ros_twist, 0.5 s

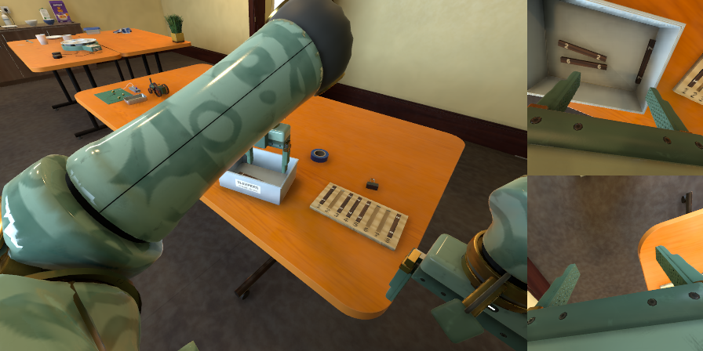R 438 -2 888, 0 -1 -100, 0 100 -1, 110. L 559 458 836, 2 1 -100, 39 -92 0, 95. Camera 197 64 1225, 52 58 -63, 75 -66 0

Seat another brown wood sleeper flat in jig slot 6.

right_twist: {linear: {x: 0.000, y: 0.000, z: 0.000}, angular: {x: 0.00, y: 0.00, z: 0.00}}
right_gripper: {position: 0.110}
left_twist: {linear: {x: -0.049, y: 0.092, z: -0.004}, angular: {x: -0.01, y: 0.04, z: 0.07}}
left_gripper: {position: 0.095}
